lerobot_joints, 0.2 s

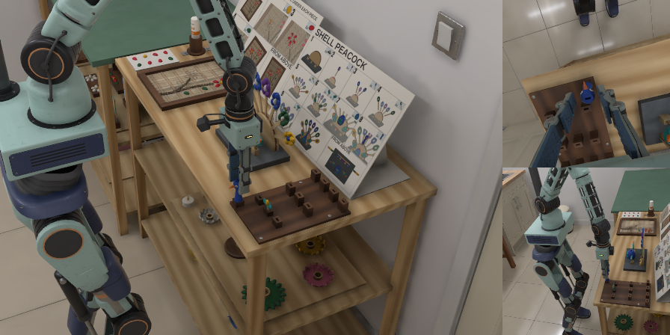R joints 26 35 -4 123 7 22 -35, 375 -196 80, 0 -1 -100, 1 100 -1, 42. Torso joints 429. Base. Camera -171 -1305 1066, 37 70 -61, 89 -45 2
{"j1.pos": 25.5, "j2.pos": 34.9, "j3.pos": -4.5, "j4.pos": 123.4, "j5.pos": 6.6, "j6.pos": 21.5, "j7.pos": -34.8, "grip.pos": 31, "t1.pos": 429.3, "forward.pos": 0.0, "left.pos": 0.0, "turn_left.pos": 0.0}

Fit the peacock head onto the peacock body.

{"j1.pos": 25.6, "j2.pos": 35.2, "j3.pos": -4.4, "j4.pos": 123.6, "j5.pos": 6.6, "j6.pos": 21.0, "j7.pos": -35.0, "grip.pos": 31, "t1.pos": 429.4, "forward.pos": -0.1, "left.pos": 0.0, "turn_left.pos": 0.0}
